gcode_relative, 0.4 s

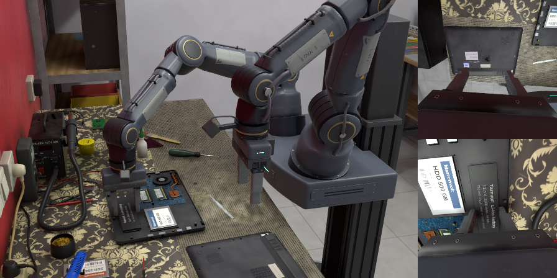R 579 77 25, -1 1 -100, 100 7 0, 47. L 339 387 233, 0 0 -100, 1 -100 0, 76. Base. Camera 632 1248 747, -21 -89 -41, -97 23 1

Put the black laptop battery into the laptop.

T1 G91 G1 X-1.1 Y-0.6 Z0.5 A-0.2 B-0.2 C-0.1 S62.3
T2 G91 G1 X-0.3 Y-0.1 Z0.2
